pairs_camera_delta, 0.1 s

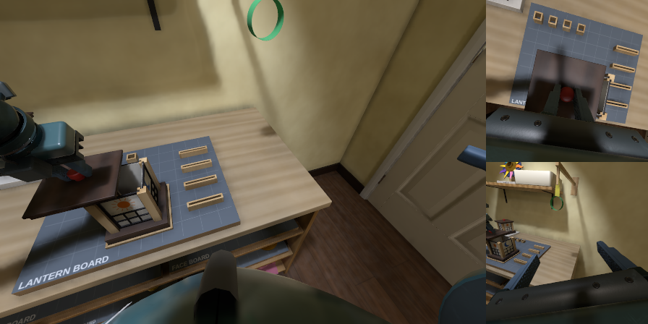R 322 -43 235, -57 -52 64, 77 -62 17, 110. L -325 20 367, -12 41 90, 94 -23 23, 25. Base. Camera 478, 0 -72 -69

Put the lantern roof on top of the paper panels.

R: position x=+0 y=+0 z=+0 | L: position x=+33 y=-10 z=+11 rotation rx=+0.1 ry=+0.0 rz=+0.0 grip=-9 | base forward=+0 left=+0 turn_left=+0.0
